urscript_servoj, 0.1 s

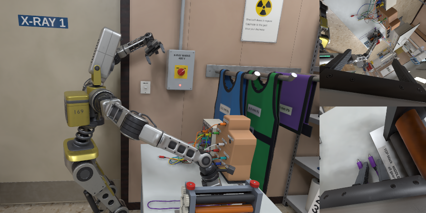R joints 97 91 -125 73 -94 36 -157, 385 -684 835, 40 -28 -87, -57 -82 0, 22. L joints 143 20 -119 48 0 94 -111, 438 46 1391, -10 -78 -62, 51 -58 64, 110. Torso joints 399. Base. Camera -197 -1172 1385, 47 85 -23, 88 -48 4
servoj([1.7012, 1.5817, -2.1846, 1.2727, -1.6361, 0.6261, -2.7375]) # right
rq_move(203) # right
servoj([2.4978, 0.3413, -2.0709, 0.8427, 0.0076, 1.6323, -1.9456]) # left
rq_move(0) # left
set_torso([0.399])
set_base([0.000, 0.000, 0.0000])

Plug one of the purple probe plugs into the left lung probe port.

rq_move(254) # right
set_base([0.000, 0.000, 0.0002])
